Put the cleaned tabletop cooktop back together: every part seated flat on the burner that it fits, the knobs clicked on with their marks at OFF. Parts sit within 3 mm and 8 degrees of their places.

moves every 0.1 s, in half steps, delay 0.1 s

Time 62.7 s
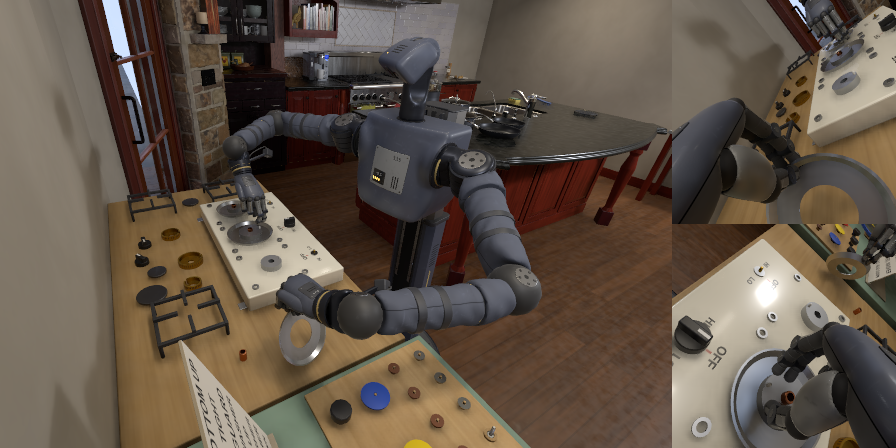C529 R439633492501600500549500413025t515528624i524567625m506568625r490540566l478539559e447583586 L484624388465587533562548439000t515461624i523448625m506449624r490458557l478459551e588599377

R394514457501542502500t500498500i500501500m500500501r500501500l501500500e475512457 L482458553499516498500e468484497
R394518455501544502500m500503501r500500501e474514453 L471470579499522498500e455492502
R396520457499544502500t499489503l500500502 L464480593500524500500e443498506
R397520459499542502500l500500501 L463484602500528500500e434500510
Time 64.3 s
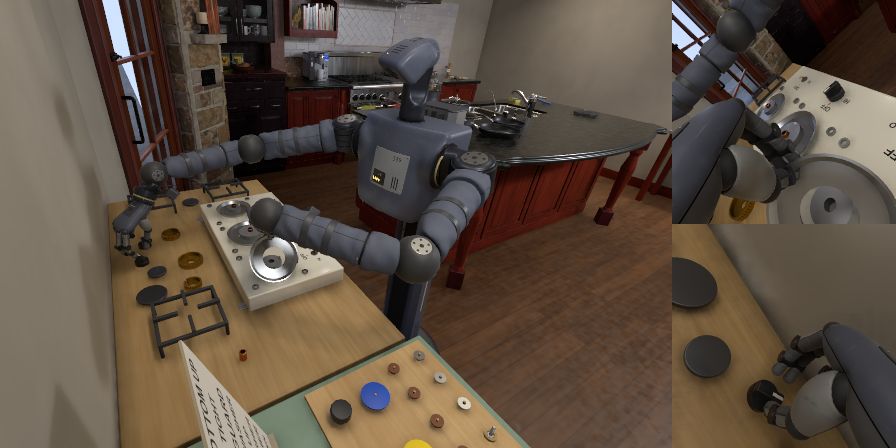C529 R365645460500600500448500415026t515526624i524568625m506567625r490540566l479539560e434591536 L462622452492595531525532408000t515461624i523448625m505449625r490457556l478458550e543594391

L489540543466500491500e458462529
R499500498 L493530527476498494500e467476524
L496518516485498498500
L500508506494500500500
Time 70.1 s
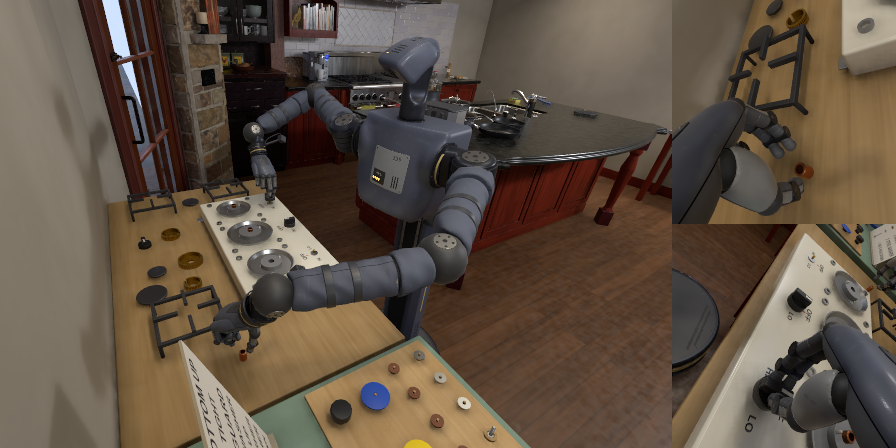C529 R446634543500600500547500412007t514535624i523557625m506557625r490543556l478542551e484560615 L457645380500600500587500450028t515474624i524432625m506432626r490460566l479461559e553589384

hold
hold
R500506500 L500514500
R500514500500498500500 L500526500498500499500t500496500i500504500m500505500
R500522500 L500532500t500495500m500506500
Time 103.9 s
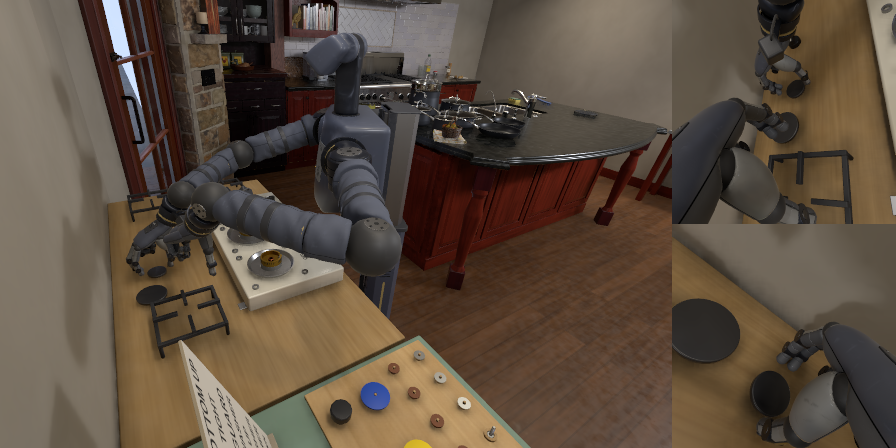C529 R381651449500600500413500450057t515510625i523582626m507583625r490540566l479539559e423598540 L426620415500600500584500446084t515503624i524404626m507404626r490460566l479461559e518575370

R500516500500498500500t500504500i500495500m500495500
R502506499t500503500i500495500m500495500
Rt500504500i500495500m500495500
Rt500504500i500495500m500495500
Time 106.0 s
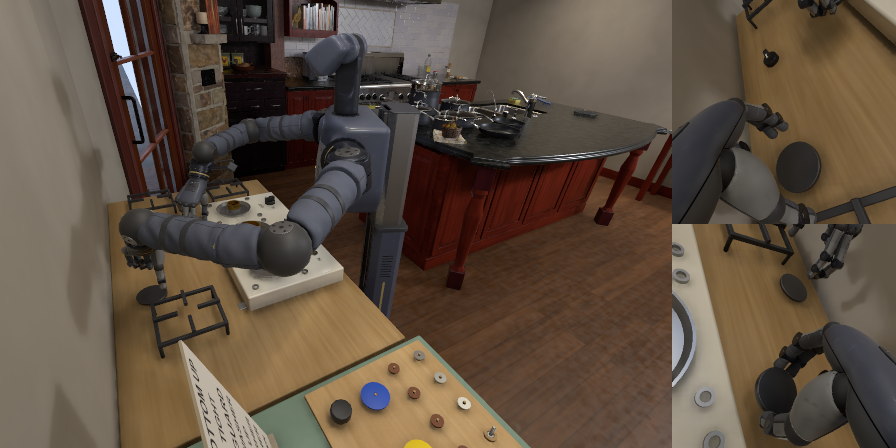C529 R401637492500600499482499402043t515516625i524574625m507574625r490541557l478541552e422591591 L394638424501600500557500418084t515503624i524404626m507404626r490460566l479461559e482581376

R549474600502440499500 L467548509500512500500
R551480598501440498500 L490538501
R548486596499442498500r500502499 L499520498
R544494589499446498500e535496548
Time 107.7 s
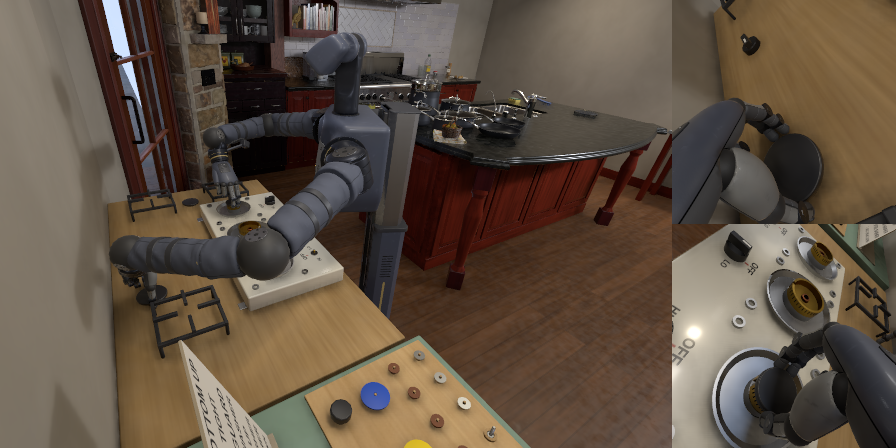C529 R417636526500600500550500413043t516516625i524574625m507574625r490543556l478542551e436591616 L388654425500600500550500413074t515498624i524409626m507409626r490460566l479461559e472589382

Lt500501500i500504500m500505500
Lt500499500i499500500m500501500
Lt500492500i500503500m500503499r500500499
Lt500483500i500505500m500505499r500500497l500500497
Lt501480500i500508500m500508499
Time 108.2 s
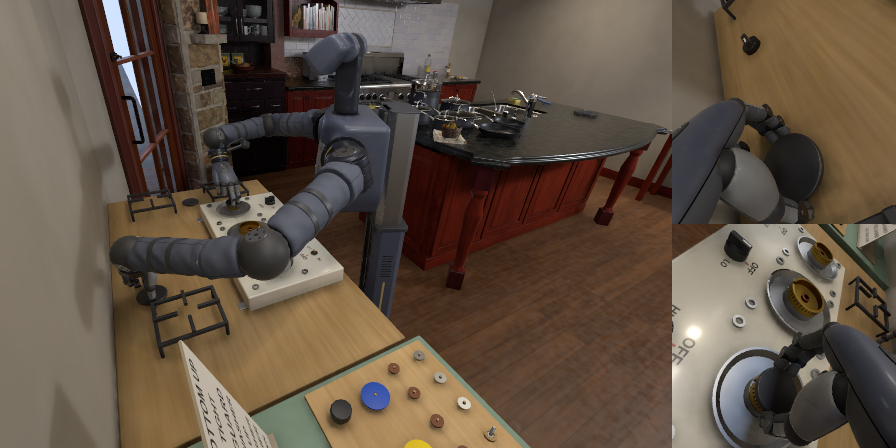C529 R417636526500600500550500413043t516516625i524574625m507574625r490543556l478542551e436591616 L388654425500600500550500414070t515497624i523412625m507412626r490460566l479461559e472589382

R502500499t501514498i499493499m499493498 L501496502i499508500r500500497
R502500499500498500500t500505500i500498500m500498500 L503484503t501482499i499510500m500510499r500500497l501499498
R500500500t500499500i500501500m500501500 L509470510500504500500l501499498
Rt500498500i500502500m501502500 L528460534500512500500r500500497l501499498
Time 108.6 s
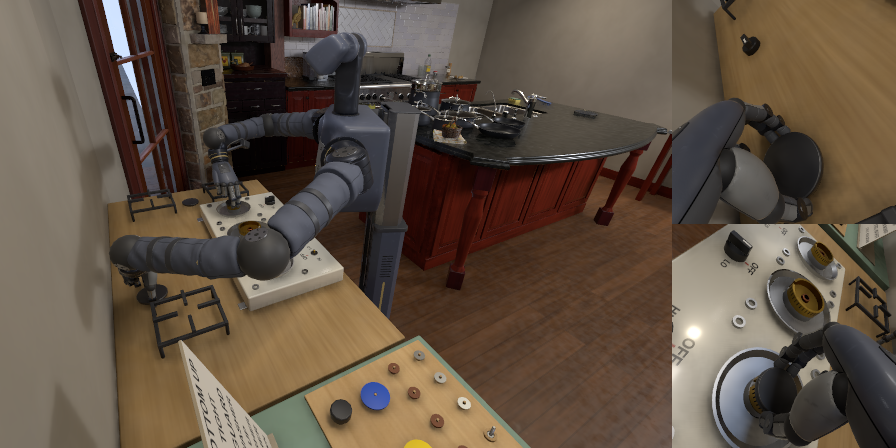C529 R417636526500600500551500414045t515515625i524575626m506574625r490543556l478542551e436591615 L388652426500600499550500413068t515495625i524412625m507412625r490460562l479460556e472588381

R501498502t500497500i500503500m500503500 L548458559500520500500r500500497l500500498
R502484501t500496500i500504500m500504500 L561460574500526500500
R500470506i500505500m500505500r500498502l500499502 L566464577500528500500r500499497l500500498
R491466527502500501500t500496500i500508500m500508500r500499504l500499503 L568466578502530499500e499484498
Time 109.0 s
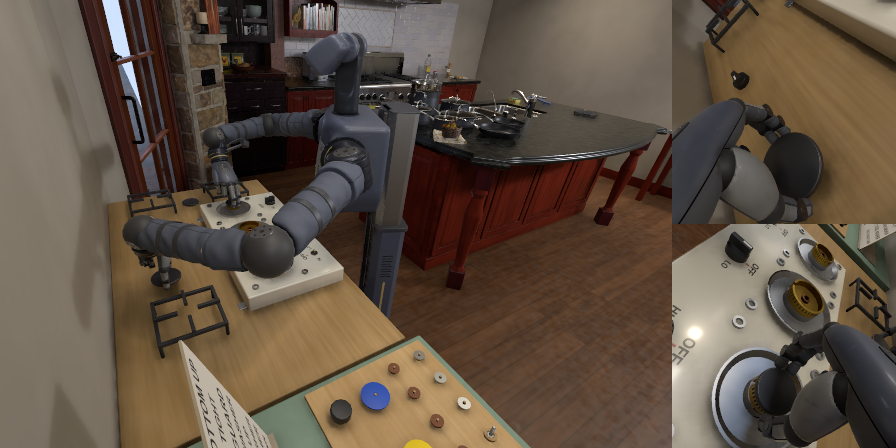C529 R417635526500600500551500414051t515512625i524578626m507577625r490543556l478542551e436591615 L397645436499600499539500408068t515495625i524412625m507412625r490460559l479460553e474586380

R480470555505500505500i500506500r500498507l501498506 L568464578502530499500
R470486583507498504500l500499504 L569464580499530498500r499499499l500499499
R464502600507496504500l500500503e537482542 L567464581499528498500
R463518604510496506500r500500502l500500502 L567468581502528499500
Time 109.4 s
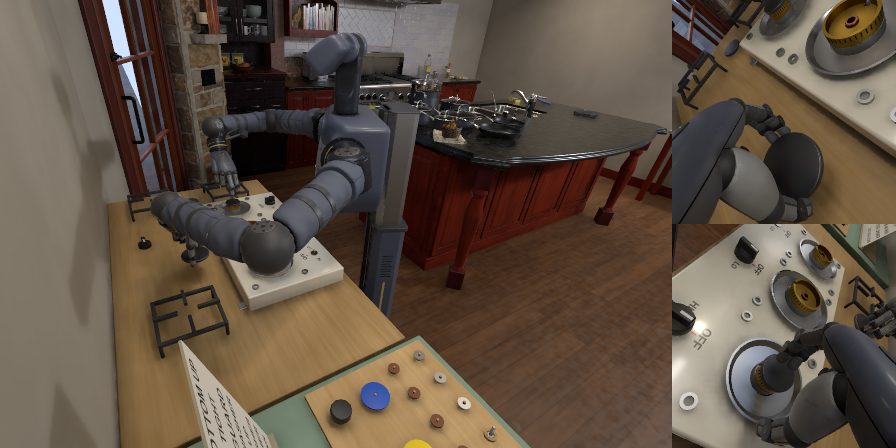C529 R413629536498600503551504414062t515508625i524585626m507585625r490541562l478540556e439588620 L411638453499600499517500402068t515495625i524412625m507412625r490459557l479459552e474583380

R464526602510496506500r500500502 L567472581502530499500r500498499
R465532597510498506500 L569478580499530498500
R468530592508498506500r500500502l501500501 L569484580499530498500e456494529
R477526571507498504500 L569494580502530499500e457498531
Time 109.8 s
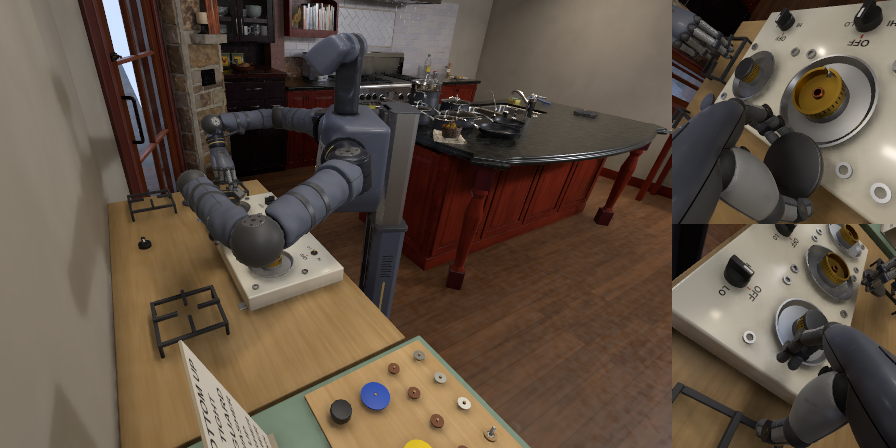C529 R405634558494599509553511416062t515508625i524585626m507585625r490541564l478540558e447586628 L425632470499600499496499400068t515495625i524412625m507412625r490457556l478458551e468582383

R486516546r500499501 L563498574502526499500e457502533
R491506519502498501500l500499501 L547502555500520500500e463506531
R497502505 L530502533500512500500e476506524
L515500515502506499500e490500509
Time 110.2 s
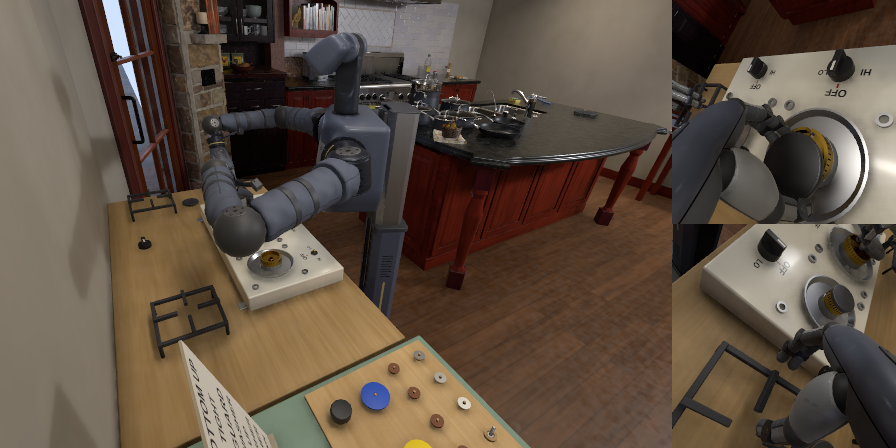C529 R401638569492599512554514417062t515508625i524585626m507585625r490540566l479540559e450586630 L438632486499600499477499403068t515495625i524412625m507412625r490457556l478458551e459582390

L505500505
hold
hold
L498504499
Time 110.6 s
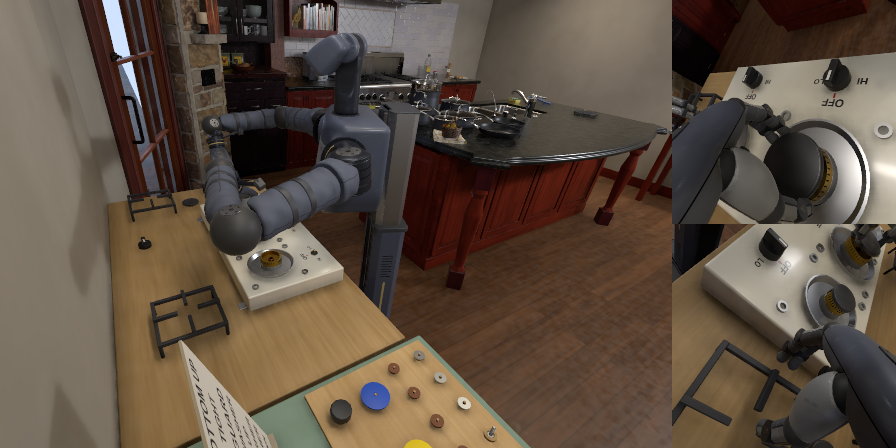C529 R401638569492599512554515417062t515508625i524585626m507585625r490540566l479539559e449586630 L440632488500600500474500403068t515495625i524412625m507412625r490457556l478458551e458582391

L498512499
L500516500
L500514500
hold
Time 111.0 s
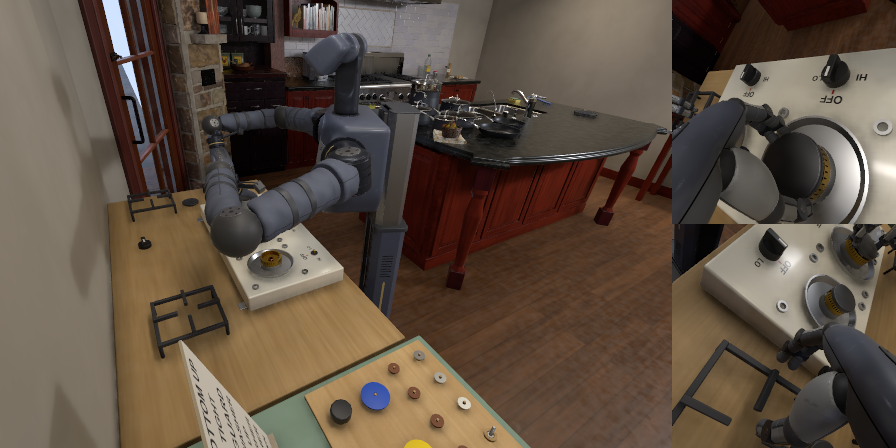C529 R401638569492599512554515417062t515508625i524585626m507585625r490540566l479539559e449586630 L440635488500600500475500403068t515495625i524412625m507412625r490457556l478458551e458584391

L500502500
hold
hold
R502508499
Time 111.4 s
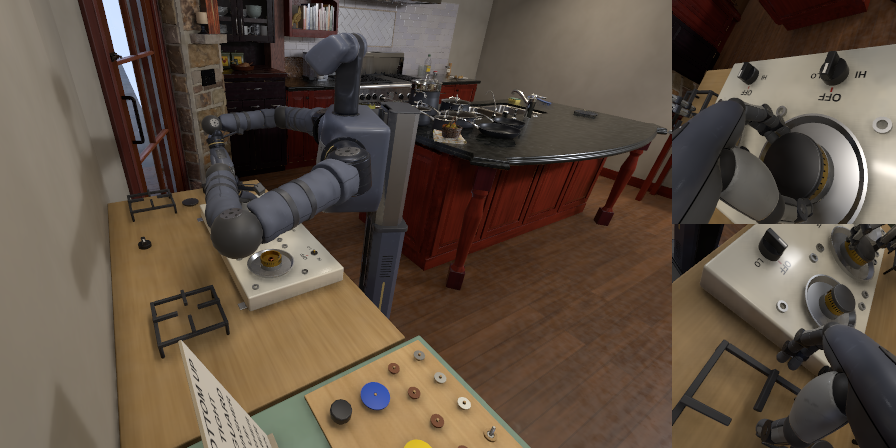C529 R401638569492599512554515417062t515508625i524585626m507585625r490540566l479539559e449586630 L439636488500600500475500403068t515495625i524412625m507412625r490457556l478458551e458584391

R502518499
R502526499500502500500
R502530499t500503500i500496500m500496500
R502528499i500495500m500495500
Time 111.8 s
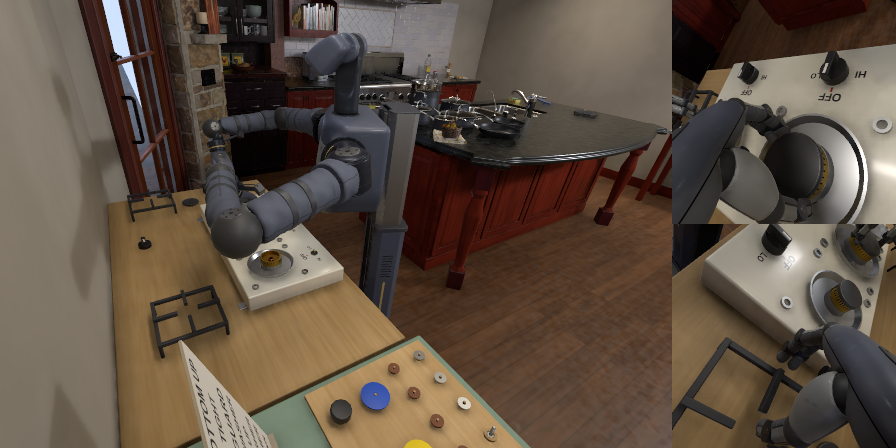C529 R401643569492599512553515417061t515508625i524585626m507585625r490540566l479539559e450588630 L439636488500600500474500403068t515495625i524412625m507412625r490457556l478458551e458584391

R502522499t500503500m500495500
R500512500t499503500i500495500m500495500
Rt499503500i500495500m500495500
Rt500504500i500495500m500499500
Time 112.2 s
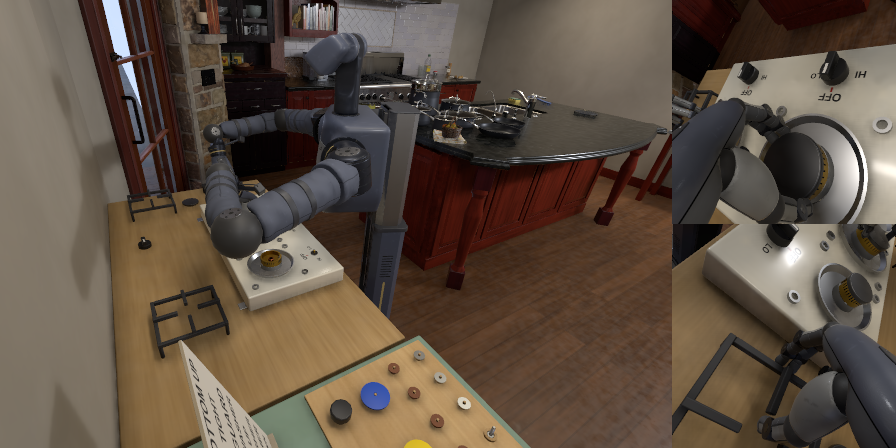C529 R401646569492599512553515417053t515511625i524579626m507579626r490540566l479539559e450589630 L439636488500600500474500403068t515495625i524412625m507412625r490457556l478458551e458584391

Rt500504500i500501500
Rt501507499i499496499m499496499
Rt501521496i499489498m499489497r500501498l500501498
Rt503533492i498481497m499482495r500500497l501500497
Rt503536490i498481496m500482494l501501497
Rt503537489i498479495m500480494r500500497l501501497 Lt501486500i499507500m500507500
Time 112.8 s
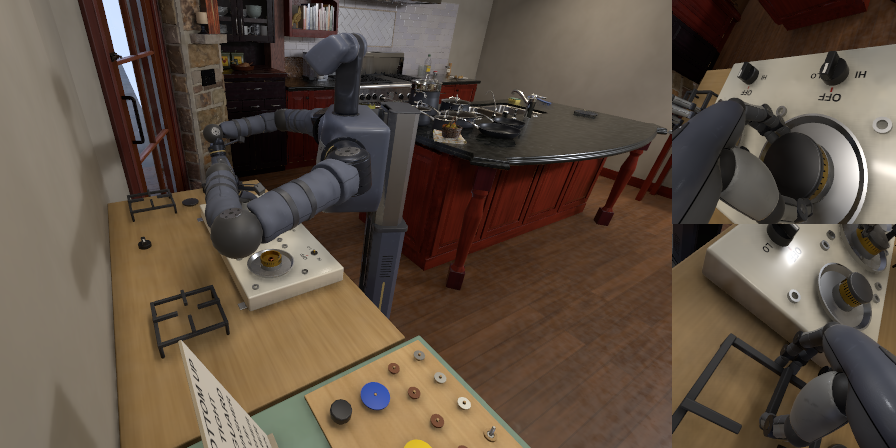C529 R401646569492599512553515417047t515515624i524577625m506577625r490540564l479539557e450589630 L439636488500600500474500403068t515495625i524412625m507412625r490457556l478458551e458584391

Rr500500497 Lt500495500i500502500m500502500
R502496499l500500498 Lt500501500i500499500m500499500
R501482498r500500497l500500498 Lt500502500i500498500m500498500
R503464495 L500498500t500503500i500497500m500497500
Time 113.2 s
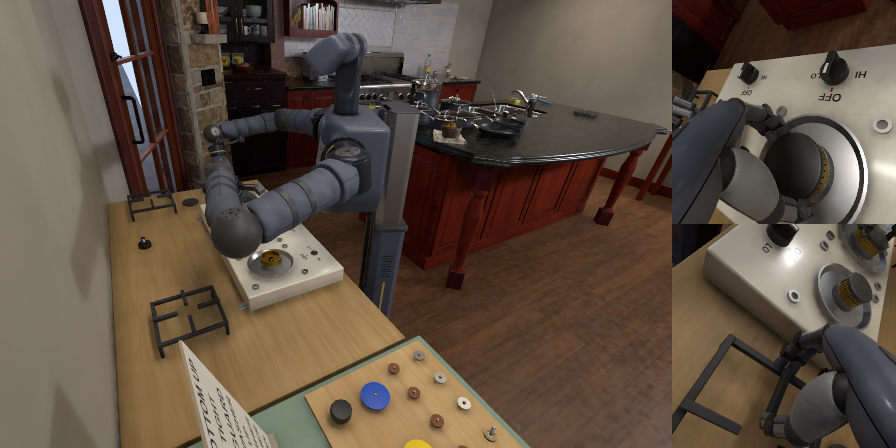C529 R401646569492599512553514417046t515515624i524576625m507576625r491540561l479540555e450588630 L439636488500600500474500403070t515496624i524411625m507411626r490457556l478458551e458584391

R509438479r499501497l500501498e494476500 L502486499t500504500i500496500m500496500
R517418458 L501472496t500496500i500504500m500504500r500503510l501503508
R528422430502502501500 L492466473498492501500i500505500m500505500
R537444410t503538489i498480496r500501499l500501498 L483468449496484501500t500495500
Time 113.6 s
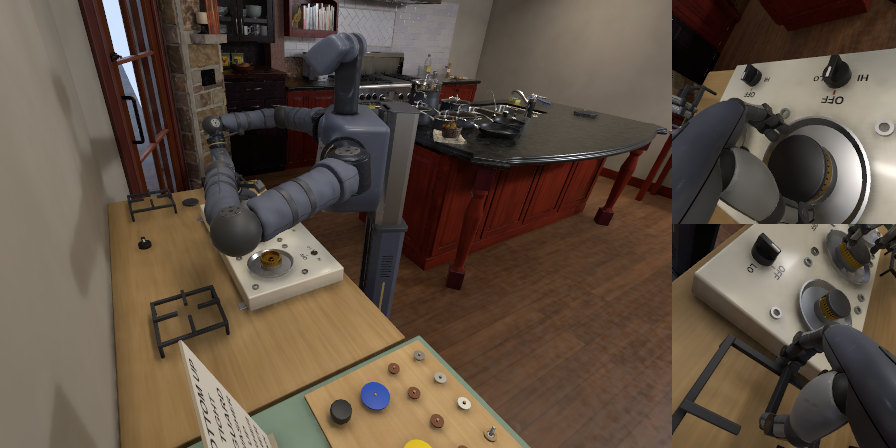C529 R403635565492599512553514416047t515514625i524576625m507576625r490541558l479541552e449585629 L439633488500600500475500403075t515499624i524409625m507409626r490458558l479459553e458583391

R540464399 L476482422496476499500t499499500i499500500m500500499
R541478397502502499500e456498461 L469496405496472499500t500493500i500503500m500504499l500499500
R543488394500504500500r500501499e454500455 L465506398494470500500t500497500i500502500m500501500l500499500
R543494396e452500449 L465508400492470500500t500495500i500503500m500503500
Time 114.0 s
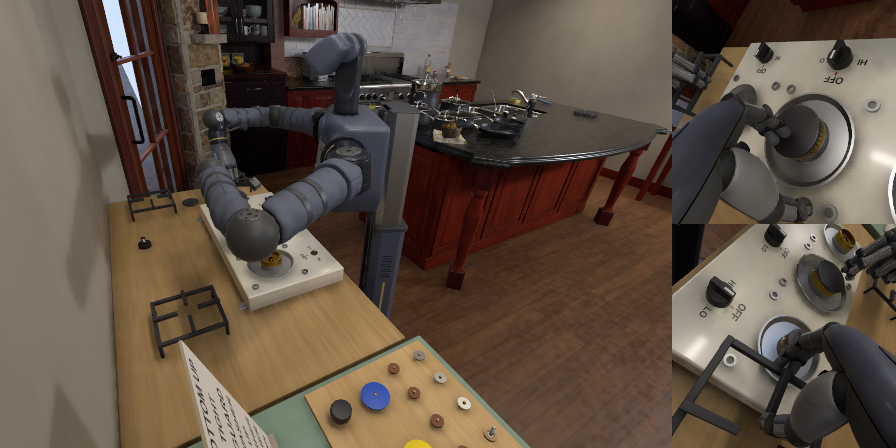C529 R412626542492599513552515416047t515514625i524576626m507576625r490542557l478542551e438584620 L433629470500600497493497400062t515492625i523414625m507415625r490460566l479461559e473580380

R538498408501502502500 L467512399492470500500t500501500i500499500m500499501
R532500422 L465514400494468500500i500499500
R528502432500502500500 L465516400494468500500i500499500m500499500
R523504441500502500500 L465518400494470500500e547490482
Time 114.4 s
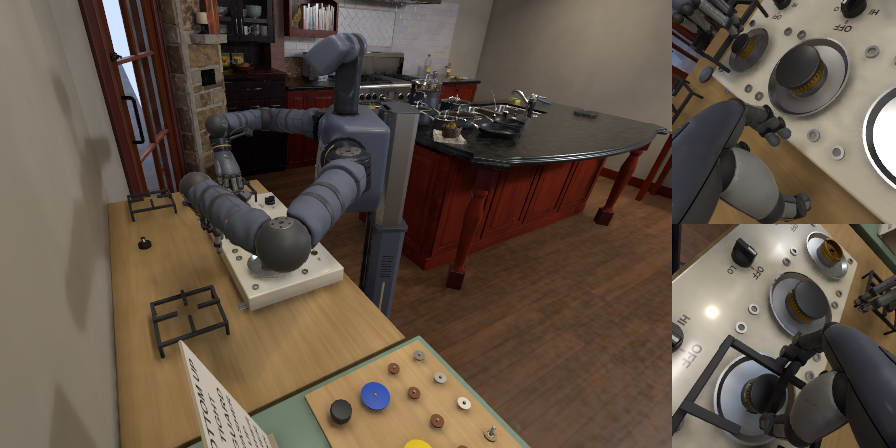C529 R419626525492599513551515415047t515514625i524576626m507576625r490542556l478542551e431585612 L427631451502600493513493401061t515491625i524415625m507415626r490460566l479461559e483579375

R516514460 L465518400494470500500
R510522478 L466516402494470500500
R506516492 L467516405493470498500
L468514411493472498500
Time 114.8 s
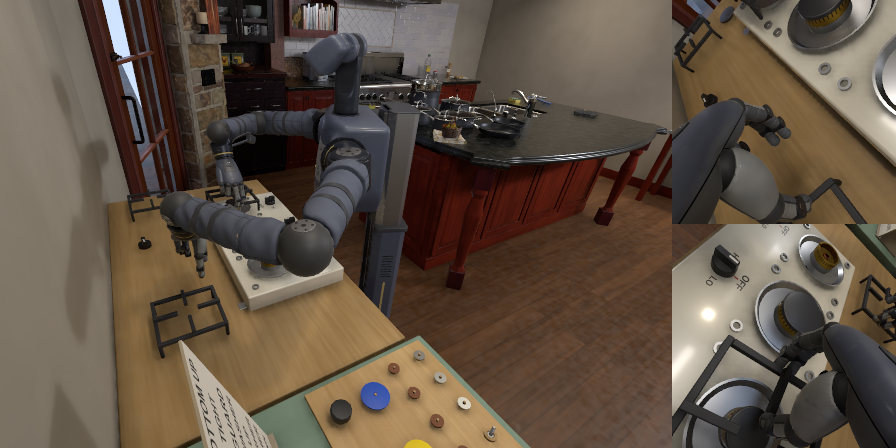C529 R423630515493599513550515415047t515514625i524576626m507576625r490542556l478542551e428588605 L419635426505599489538488408062t515491625i524415625m507415625r490460566l479461559e493578372

L477512434496480499500
L486508458498488501500
L493502481498494501500
L498500494
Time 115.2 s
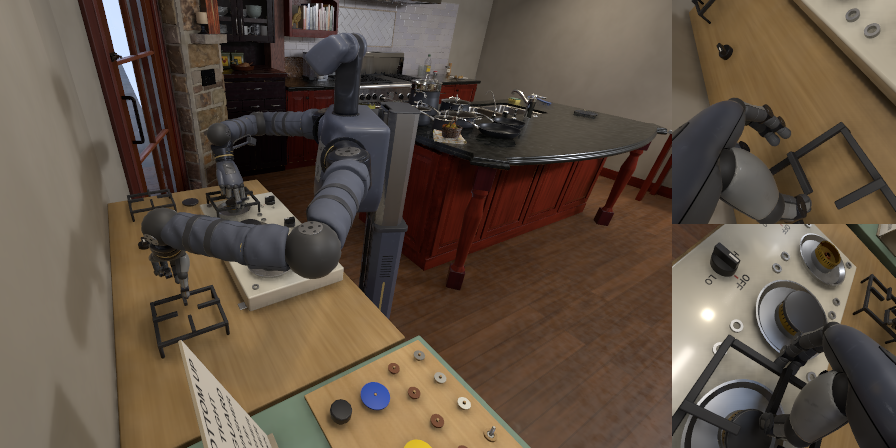C529 R423631515493599513550515415047t515514625i524576626m507576625r490542556l478542551e428588605 L415638414507599488549486414062t515491625i524415625m507415625r490460566l479461559e494579372

hold
hold
R502502499504502501500 L501508502
R501508498509502502500 L501516502
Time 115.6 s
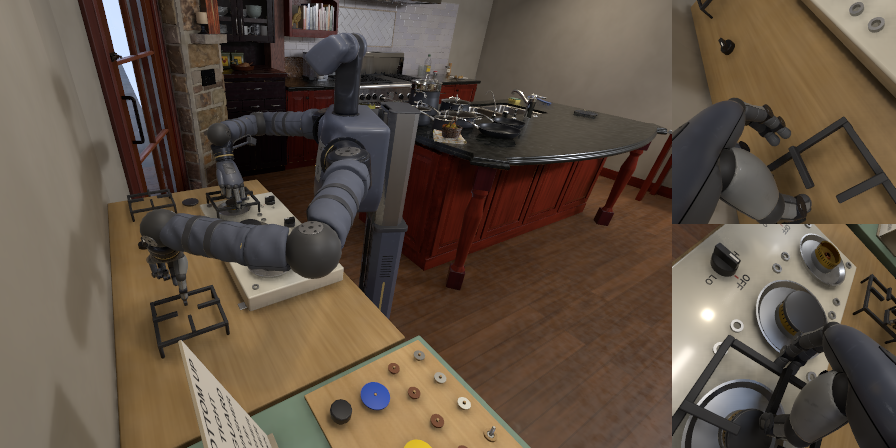C529 R423631516493599513550515414047t515514625i524576626m507576625r490542556l478542551e428588605 L415638413507599487550485414062t515491625i524415625m507415625r490460566l479461559e494579372

R501512498 L501526502
R499512498 L502532499t500496500i500504500m500504500
R500508500 L502530499t500495500i500505500m500505500
L501522502m500505500
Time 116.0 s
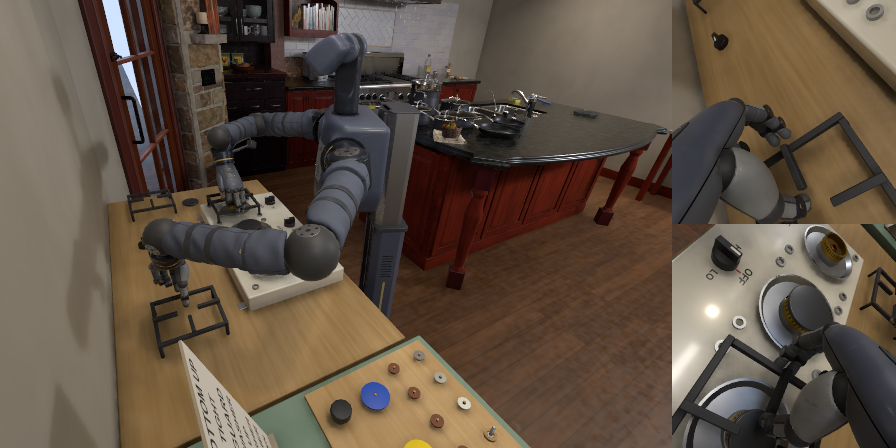C529 R423634515493598516549517415047t515514625i524576626m507576625r490542556l478542551e427588604 L415644413508599487550485414058t515490625i524416625m507416625r490460566l479461559e494580372

L501510502t500496500i500505500m500505500
Lt500496500i500505500m500505500
Lt500501500i500505500m500505500
Lt500494499i500503499m500503499
L502500499t501479497i499509499m499509498r500500498l500500498
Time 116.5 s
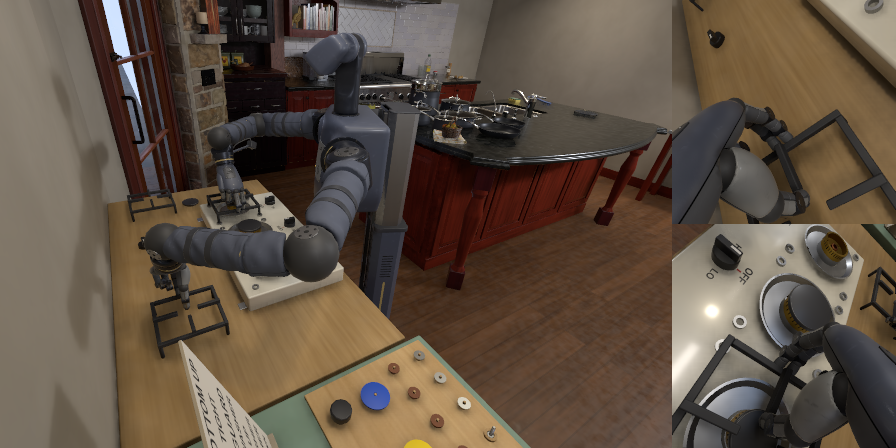C529 R423634515493598516549517415047t515514625i524576626m507576625r490542556l478542551e427589604 L414646414507599487550485414051t515488625i524422626m507422626r490460566l479461559e493581372

Lt502465491i499515497m499514495r500500497
Lt503463490i498517497m499517495l501500497
Lt503462489i498520496m500519494r500500497
R501500502500500500500t502529493i498485497m499486496r500501500 L500496500r500500497l501499498
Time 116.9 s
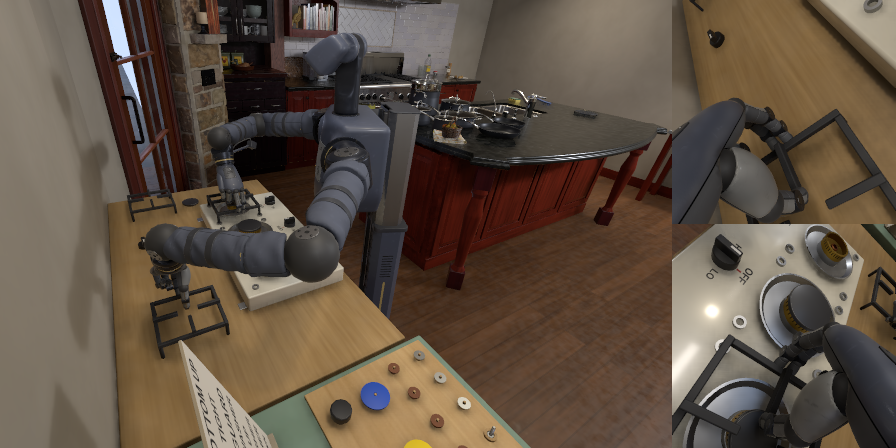C529 R423634515493598516549517415047t515514625i524576626m507576625r490542556l478542551e427589604 L415646414507599487550485414047t515484624i523423625m506423625r490460563l479461556e494581372

Rt501510499i499495499m499495499r500501500 L501482502l500500498
R502500499t500499500i500501500m500501500r500499500 L502464508r500500497l500500498
R502500499t500498500i500502500m500502500r500499500 L507444533
R500498500502502499500t500498500i500504500m501504500 L513428561i499519496r500499497l500499498e492478500
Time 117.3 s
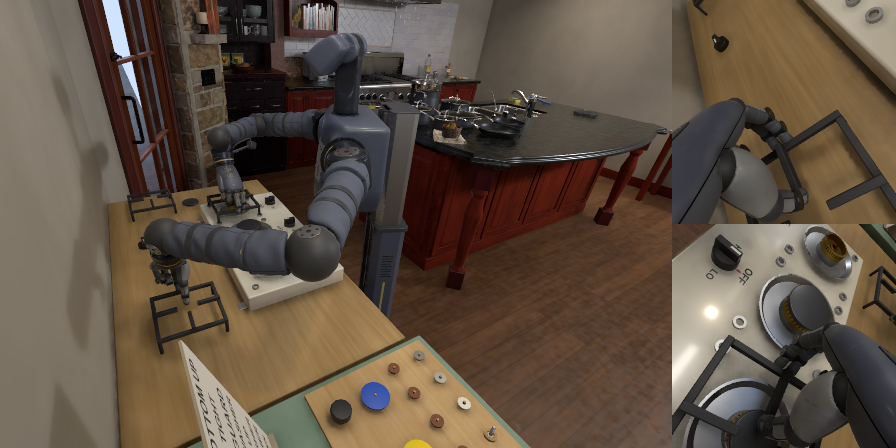C529 R423634515493599515549517414050t515512625i524577625m507577625r490542556l478542551e427589604 L415641415507599487550485414047t515485625i523423625m507423625r490460560l479460554e494580372

R501484502t500497500i500505500m500505500 L518430586
R499468504500500500500t500495499i500506500m500506500r500500503l500498504 L524440597
R492458509t500498499i500504500m499503500r500499504l500499503e500476506 L525454603t504462488r500499498l500499498
R478454517498504501500t500497500i500505500m499505500r500499507l501498506e504474515 L524458606
